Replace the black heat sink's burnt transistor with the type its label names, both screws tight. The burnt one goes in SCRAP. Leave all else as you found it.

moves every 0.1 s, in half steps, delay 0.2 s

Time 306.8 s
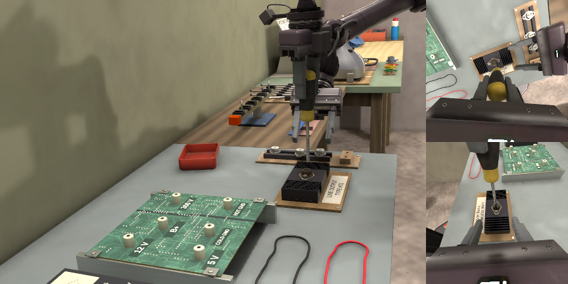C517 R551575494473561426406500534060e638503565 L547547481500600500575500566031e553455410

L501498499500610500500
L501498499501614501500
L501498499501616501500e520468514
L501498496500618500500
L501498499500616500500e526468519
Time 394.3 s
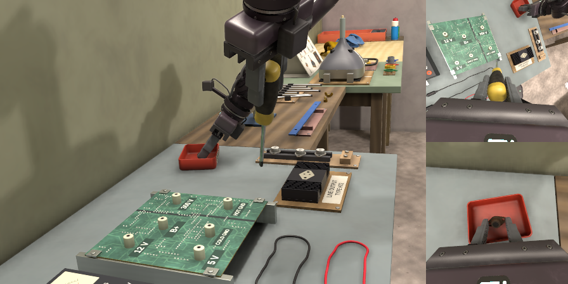C517 R490591530440579511517500599034e587488544 L519530409497586550572467561030e578464324

R501498501
hold
hold
hold
R506480500
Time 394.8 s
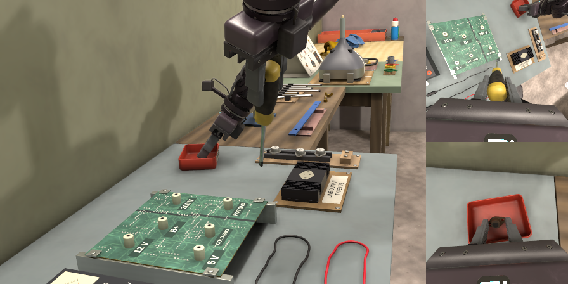C517 R490591530440579511517500599034e587488544 L519530409497586550572467561030e578464324

R508458500
R514432500500498500500
R527416498503494497500
R551434493512480487500
R575466488522462474500e519460518
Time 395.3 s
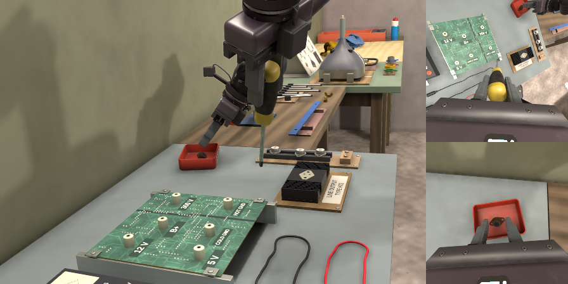C517 R493578529440579510515499599034e592479550 L519530409497586550572467561030e578464324

R587492486524452465500e516474512
R590506486523448464500e513486510
R591512484522446465500e510490507
R593512483519444465500e510496507
R593510483515442467500e510496507
